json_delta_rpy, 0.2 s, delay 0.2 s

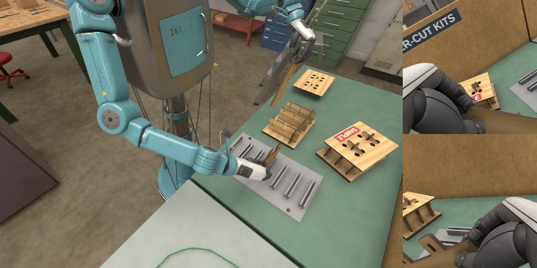R 528 -94 1023, 2 80 -60, 100 -3 0, 0, tips 15 39 124, 21 54 125, 5 55 126. L 419 281 1205, 8 -29 -95, -99 7 -11, 1, tips 15 -37 124, 21 -53 125, 4 -53 125. Base. Camera 622 -494 1587, -45 49 -74, 75 66 -2

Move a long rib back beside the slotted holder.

{"right": {"position": {"x": 0.0, "y": -3.8, "z": -12.1}}, "left": {"grip": 0.00}}
